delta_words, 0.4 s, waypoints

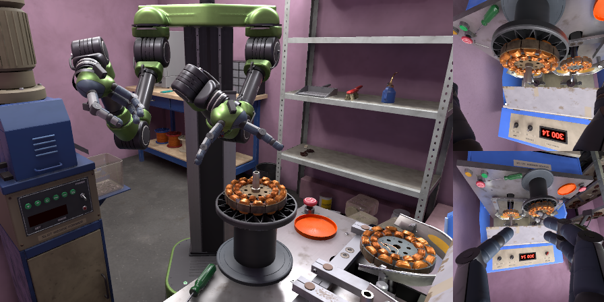R -228 165 707, 70 61 -37, 47 0 88, 44, tips 0 -31 146, 12 30 147, -12 30 146. L 36 251 679, 27 67 -69, 93 0 37, 126, tips 0 102 127, 12 -101 129, -12 -102 129. Camera 480, 0 33 94, 100 0 0

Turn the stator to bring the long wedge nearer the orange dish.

R right 0 tipaway 0 open 1t500499500i500501500m500500500 L right 12 down 27 near 27 ccw 5t500487509i500512509m500514508
